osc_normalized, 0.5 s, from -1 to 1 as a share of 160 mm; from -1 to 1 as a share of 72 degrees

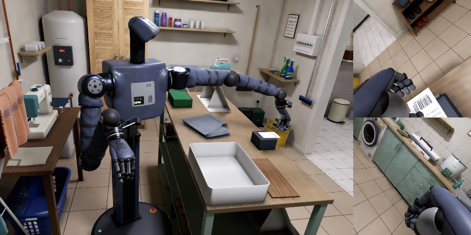R 469 -220 204, 17 0 -99, 99 0 17, 0, tips 15 41 124, 21 51 126, 4 49 125, -12 51 122, -28 90 109. L 329 825 125, -14 -31 -94, -37 -87 33, 45, tips 15 -17 125, 21 -77 126, 4 -76 126, -13 -77 122, -28 -80 109. Base. Camera 1178 -512 769, -76 51 -40, 53 84 7

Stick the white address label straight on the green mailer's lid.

[0.000, 0.000, 0.000, 0.000, 0.000, 0.000, 1.00, 0.000, 0.000, 0.000, 0.000, 0.000, 0.000, 0.000, 0.000, 0.000, 0.000, 0.000, 0.000, 0.000, 0.000, 0.000, 0.008, -0.005, -0.004, 0.000, 0.000, 0.000, 0.06, 0.000, 0.000, 0.000, 0.000, 0.000, 0.000, 0.000, 0.000, 0.000, 0.000, 0.000, 0.000, 0.000, 0.000, 0.000, 0.000, 0.000, 0.000]
